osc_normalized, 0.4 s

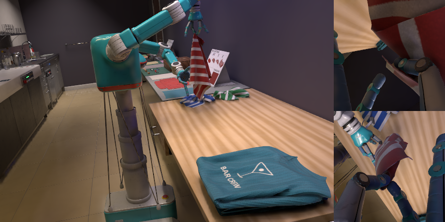R 476 -9 1265, -1 1 -100, 41 -91 -2, 0, tips 0 -8 120, 83 0 119, 0 4 118, -75 0 122. L 404 -28 985, 20 -93 -31, 98 22 -1, 23, tips 0 18 123, 92 0 112, 0 -18 122, -96 0 109. Base. Camera 134 -1802 1357, 6 96 -29, 99 -10 -11

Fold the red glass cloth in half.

[0.000, 0.000, 0.000, 0.000, 0.000, 0.000, 1.00, 0.000, 0.000, 0.000, 0.000, 0.000, 0.000, 0.000, 0.000, 0.000, 0.000, 0.000, 0.000, 0.010, 0.025, 0.004, 0.000, 0.000, 0.000, 1.00, 0.000, -0.060, -0.029, -0.013, 0.000, 0.013, 0.000, 0.085, -0.042, 0.020, 0.000, 0.013, 0.000, 0.000, 0.000]
